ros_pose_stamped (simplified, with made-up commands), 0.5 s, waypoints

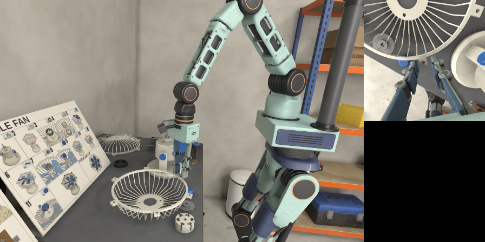R 415 222 73, -1 0 -100, 77 -64 0, 28. Base. Camera 369 941 449, 7 -96 -26, -99 -10 7
pose: {position: {x: 0.4151, y: 0.2216, z: 0.0730}, orientation: {x: -0.905, y: -0.425, z: 0.005, w: 0.000}}
gripper: {position: 0.0281}
base: {forward: 0.0000, left: 0.0000, turn_left: 0.000}

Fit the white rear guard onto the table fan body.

pose: {position: {x: 0.4158, y: 0.2218, z: 0.0573}, orientation: {x: -0.905, y: -0.425, z: 0.003, w: 0.000}}
base: {forward: -0.0001, left: 0.0001, turn_left: 0.000}
